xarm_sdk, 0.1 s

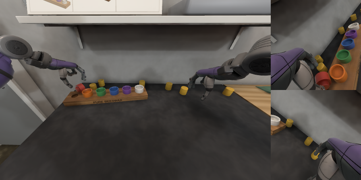R 552 -275 96, 8 0 -100, 99 8 8, 65, tips 15 6 124, 24 87 125, 7 86 125, -10 41 66. L 633 303 100, 11 -7 -99, -86 50 -13, 57, tips 15 -11 124, 24 -82 125, 6 -83 125, -10 -40 66. Base. Head 0 35. Camera 224 0 333, 82 0 -57, 0 -100 0
right.set_servo_cartesian([552.3, -275.0, 96.2, 175.2, 0.2, 94.5])
right.set_gripper_position(577)
right.move_thumb(14.7, 6.4, 124.1)
right.move_index(24.0, 86.7, 125.2)
right.move_middle(6.5, 86.5, 125.0)
right.move_ring(-9.9, 40.5, 65.7)
left.set_servo_cartesian([632.6, 303.4, 99.5, -172.5, -0.2, -120.1])
left.set_gripper_position(504)
left.move_thumb(15.3, -10.8, 124.2)
left.move_index(23.7, -82.4, 125.0)
left.move_middle(6.5, -83.0, 125.4)
left.move_ring(-9.9, -40.5, 65.7)
base.move(0.0, 0.0, 0.0)
head.move(0.1, 35.0)

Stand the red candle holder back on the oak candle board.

right.set_servo_cartesian([552.3, -274.9, 96.1, 175.2, 0.2, 94.5])
right.set_gripper_position(576)
right.move_thumb(14.5, 6.6, 124.1)
right.move_index(23.9, 86.0, 125.3)
right.move_middle(6.0, 86.5, 125.0)
right.move_ring(-9.9, 40.5, 65.8)
left.set_servo_cartesian([631.8, 304.9, 92.3, -175.7, -0.1, -123.6])
left.set_gripper_position(505)
left.move_thumb(15.4, -10.5, 124.2)
left.move_index(23.6, -82.1, 125.0)
left.move_middle(6.4, -83.2, 125.4)
left.move_ring(-9.9, -40.6, 65.6)
base.move(0.0, -0.2, 0.0)
